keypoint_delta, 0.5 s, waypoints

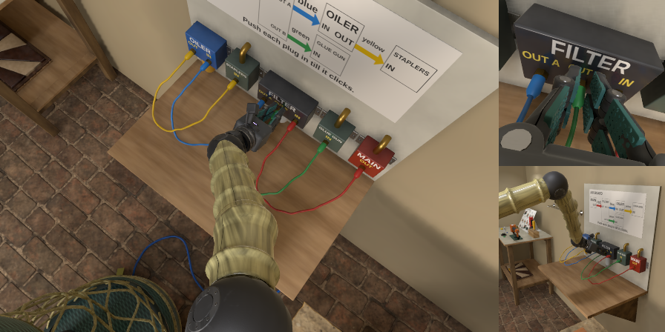R 90 878 442, 54 50 68, 78 0 -62, 15. Camera 1851, 2 95 31, 100 -3 0

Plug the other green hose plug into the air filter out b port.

R499500499488499509512499490
